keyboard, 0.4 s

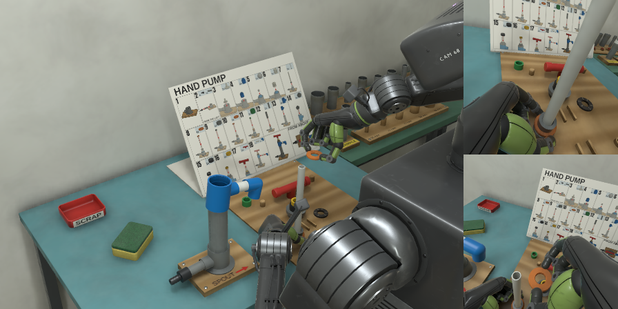R 180 682 1080, -38 88 -28, -59 1 81, 19, tips 18 23 107, 17 69 108, 6 44 64, -10 42 57, -21 41 52. L 148 883 1053, 61 65 45, 59 1 -81, 19, tips 16 -23 124, 15 -69 125, 7 -44 65, -10 -42 58, -22 -41 52. Base. Camera 902, 0 53 85, 100 0 0

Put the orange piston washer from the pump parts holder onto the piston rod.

R> a18 f4 s17 k1 x15 middle 0 -1 1 ring 0 0 1 little 1 -1 1 L> x15
